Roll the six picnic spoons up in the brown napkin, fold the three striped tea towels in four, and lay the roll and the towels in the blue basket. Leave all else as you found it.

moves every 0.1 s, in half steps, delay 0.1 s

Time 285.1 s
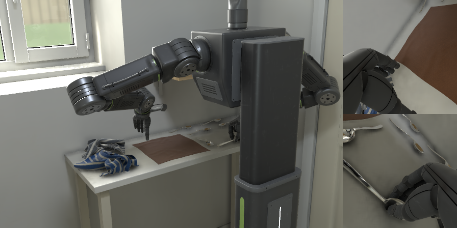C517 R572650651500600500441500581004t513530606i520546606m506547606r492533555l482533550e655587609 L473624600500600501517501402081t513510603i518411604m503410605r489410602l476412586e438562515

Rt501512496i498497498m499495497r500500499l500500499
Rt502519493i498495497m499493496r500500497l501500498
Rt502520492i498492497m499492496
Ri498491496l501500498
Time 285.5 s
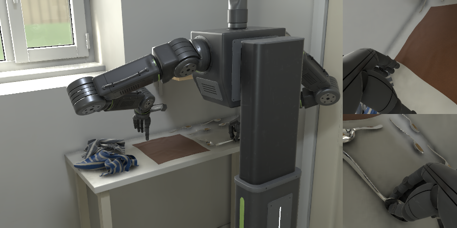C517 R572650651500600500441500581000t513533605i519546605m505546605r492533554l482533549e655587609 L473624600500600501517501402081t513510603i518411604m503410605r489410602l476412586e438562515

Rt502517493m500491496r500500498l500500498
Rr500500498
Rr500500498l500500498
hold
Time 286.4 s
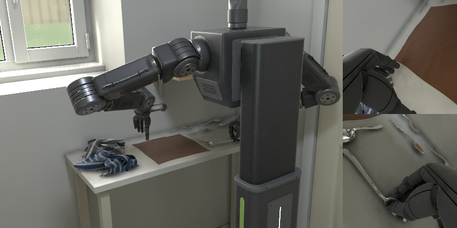C517 R572650651500600500441500581000t513534604i519545605m506545605r492533549l482534544e655587609 L474624600500600501517501402081t513510603i518411604m503410605r489410602l476412586e438562515

R501472499
R501470499
R500470497r500501499
R501472499
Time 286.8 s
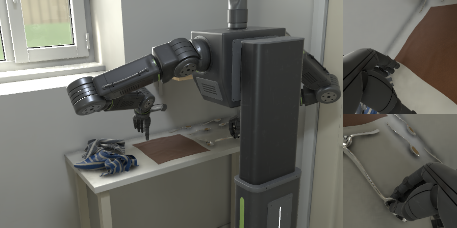C517 R572646651500600500441500581000t513534604i519545605m506545605r491534548l482535543e656585610 L473624601500600501517501402081t513510603i518411604m503410605r489410602l476412586e438562515

hold
R501490499
hold
hold
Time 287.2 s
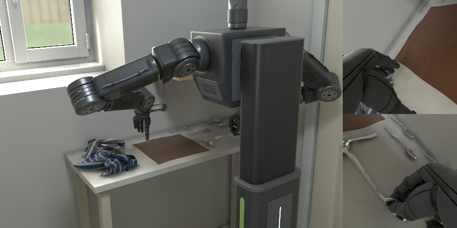C517 R572643652500600500441500581000t513534604i519545605m506545605r491535548l482535543e657584611 L473624601500600501517501402081t513510603i518411604m503410605r489410602l476412586e438562515

hold
R478494494
R455488487
R435484484
R430484481e443556504
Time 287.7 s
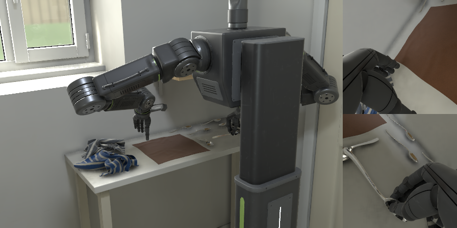C517 R568642650500600500441500581000t513534604i519545605m506545605r491535548l482535543e655586611 L474624601500600500517501402081t513510603i518411604m503410605r489410602l476412586e438562515

R424488481e436558505
R420492482
R414496482500498503500
R410498480500496503500t500516494i499492497r500501499
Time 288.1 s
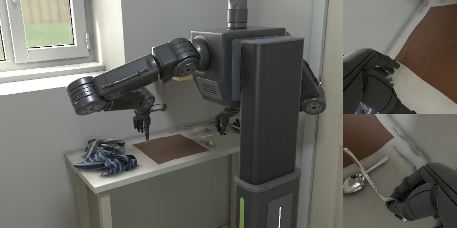C517 R555640647500600500441500581000t513534604i519545605m506545605r491535548l482535543e644597612 L473624600500600501517501402081t513510603i518411604m503410605r489410602l476412586e438562515

R406498479500494503500
R404500478500494500500
R404500480
R404500480500496500500
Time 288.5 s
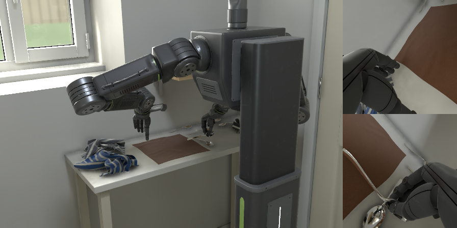C517 R538640644500600500439500579000t512534605i520545605m506545605r492536547l482535543e629606611 L473624600500600501517501402081t513510603i518411604m503410605r489410602l476412586e438562515

R406502479
R409504479500496503500
R418508481500496503500
R427514481
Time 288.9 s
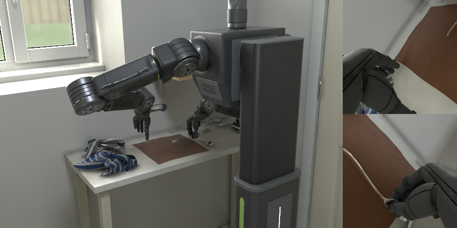C517 R522641640500600500437500578000t512534605i520545605m506545605r492536547l482535543e612612611 L473624600500600501517501402081t513510603i518411604m503410605r489410602l476412586e438562515

R443522480
R457528480500498500500e460506496
R473522487
hold
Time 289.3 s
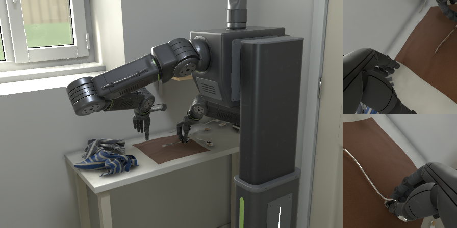C517 R511645637500600500436500577000t512534605i520545605m506545605r492536547l482535543e602613609 L473624600500600501517501402081t513510603i518411604m503410605r489410602l476412586e438562515

hold
hold
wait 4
R504498502
hold
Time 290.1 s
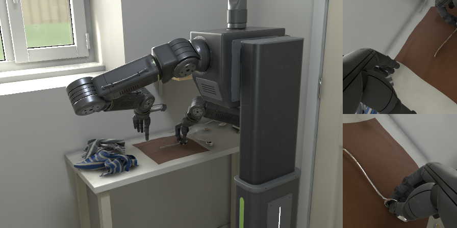C517 R510646637500600500436500577000t512534605i520545605m506545605r492536547l482535543e600614609 L473624600500600501517501402081t513510603i518411604m503410605r489410602l476412586e438562515

hold
hold
hold
R503502497
R503506497
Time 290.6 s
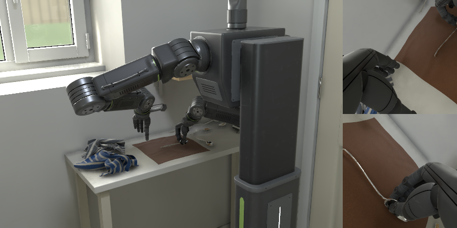C517 R511646637500600500436500577000t512534605i520545605m506545605r492536547l482535543e601614609 L473624600500600501517501402081t513510603i518411604m503410605r489410602l476412586e438562515

R503508497
R504508499
R503506497
R503506497
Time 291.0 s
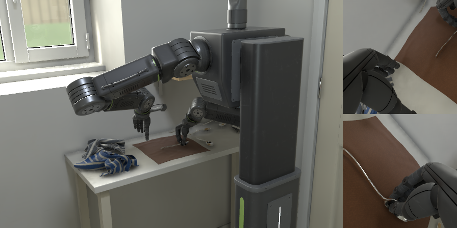C517 R511648637500600500436500577000t512534605i520545605m506545605r492536547l482535543e601614609 L473624600500600501517501402081t513510603i518411604m503410605r489410602l476412586e438562515

R501506499
R503506500t500516493i499493497m498491495
R503504500
hold
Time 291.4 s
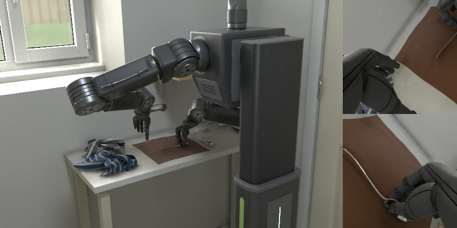C517 R511649637500600500436500577000t512534604i520545605m505545605r492536547l482535543e601614609 L473624600500600501517501402081t513510603i518411604m503410605r489410602l476412586e438562515

Rm500492496
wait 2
Rt500508497i499497499m501496498
Rt500499500i500499500m500499500
Ri500501500m500501500
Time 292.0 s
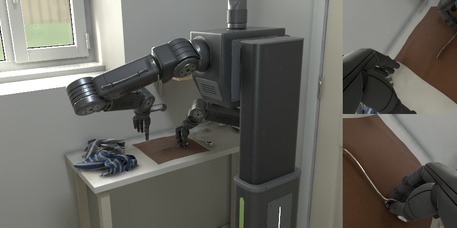C517 R511649637500600500436500577000t512533604i520545605m504545605r492536547l482535543e601614609 L473624600500600501517501402081t513510603i518411604m503410605r489410602l476412586e438562515

Rt500499500i500502500m499502500
Rt500499500i500503500m499503500
Rt500498500i500503500m499503500
Rt500492500i500508500m500508500r500500502l500500501
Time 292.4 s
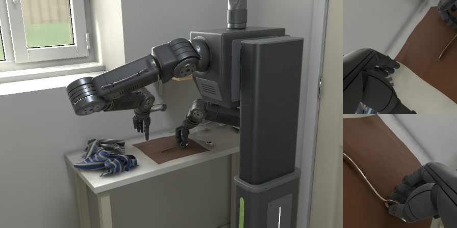C517 R511649637500600500436500577003t512531605i521547605m503547605r492536547l482535543e601614609 L473624600500600501517501402081t513510603i518411604m503410605r489410602l476412586e438562515

Rt501487500i500513500m501513500r500499503l501498503
Rt501486500i500514500m502514500r500498506l500498505
Rl500499502
Rr500500503l500500501
